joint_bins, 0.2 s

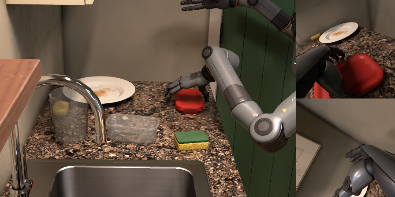R joints -29 54 54 137 -107 42 -70, 456 -323 342, 75 66 3, 65 -72 -22, 96, tips 17 -13 122, 29 106 124, 6 107 125, -18 107 121. L joints 42 20 -45 109 -161 82 -113, 484 -132 25, 5 -32 -95, -99 8 -8, 96, tips 16 23 117, 30 -116 117, 6 -117 118, -19 -117 115. Torso joints 652. Camera 649 1504 722, -1 -92 -39, -100 1 2

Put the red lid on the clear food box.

128 128 128 128 127 128 129 255 128 128 128 128 128 128 128 128 128 128 128 128 130 132 122 126 129 122 133 255 128 128 128 128 128 128 128 128 128 128 128 128 128
